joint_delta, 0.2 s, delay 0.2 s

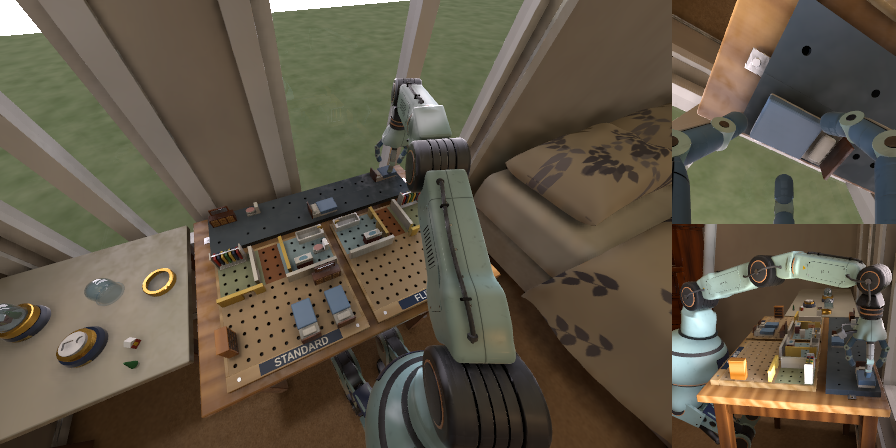R joints 28 57 31 5 83 -114, 592 -320 59, 0 0 -100, 8 100 0, 70, tips 0 -43 147, 37 22 147, -37 22 147. Torso joints 158. Base. Camera 48 177 602, 54 -27 -80, -44 -90 0

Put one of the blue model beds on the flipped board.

R498513504500481494501t500500500i500500500m500500500
